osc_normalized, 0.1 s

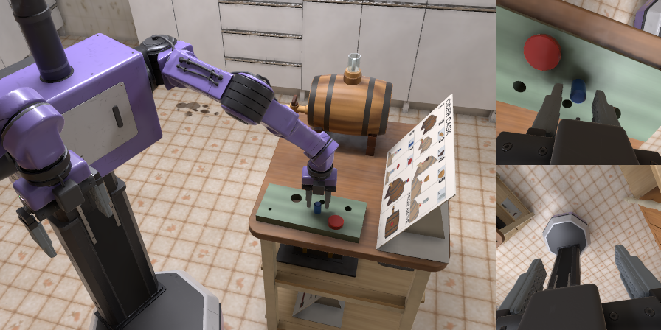R 381 -185 535, 0 0 -100, 0 -100 0, 94. L 407 451 67, 0 0 -100, -84 -55 0, 42. Base. Camera 934 -327 1098, -53 51 -68, 74 67 -7

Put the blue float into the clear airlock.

[0.000, 0.000, 0.000, 0.000, 0.000, 0.000, -1.00, 0.000, -0.002, -0.001, 0.000, -0.006, 0.000, 0.12, 0.000, 0.000, 0.000]
